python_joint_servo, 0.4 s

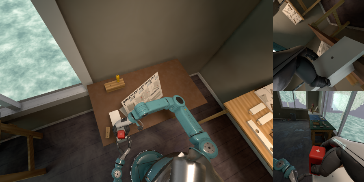R joints 88 23 -63 102 89 -67 44, 433 65 1099, -41 39 -83, 72 69 -3, 35, tips 11 21 123, 22 70 125, 5 73 126. L joints -4 27 -25 115 -85 23 15, 428 67 856, 95 -31 -8, 31 95 1, 69, tips 16 -6 124, 21 -89 125, 5 -90 125. Torso joints 284. Base. Camera 328 107 1910, 31 -34 -89, -64 -77 7
right.servo_j([1.533, 0.395, -1.104, 1.782, 1.556, -1.166, 0.772])
right.gripper.move(0.035)
right.move_thumb(0.011, 0.021, 0.123)
right.move_index(0.022, 0.070, 0.125)
right.move_middle(0.005, 0.073, 0.126)
left.servo_j([-0.074, 0.474, -0.437, 2.008, -1.475, 0.410, 0.256])
left.gripper.move(0.069)
left.move_thumb(0.016, -0.006, 0.124)
left.move_index(0.021, -0.089, 0.125)
left.move_middle(0.005, -0.090, 0.125)
torso.move(0.284)
base.move(0.000, 0.000, 0.000)

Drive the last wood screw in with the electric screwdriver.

right.servo_j([1.519, 0.400, -1.120, 1.792, 1.530, -1.158, 0.790])
right.gripper.move(0.020)
right.move_thumb(0.020, 0.064, 0.106)
right.move_index(0.020, 0.042, 0.114)
right.move_middle(0.004, 0.055, 0.120)
left.servo_j([-0.076, 0.473, -0.438, 2.011, -1.484, 0.400, 0.264])
left.gripper.move(0.055)
left.move_thumb(0.019, -0.054, 0.112)
left.move_index(0.020, -0.056, 0.121)
left.move_middle(0.005, -0.072, 0.122)
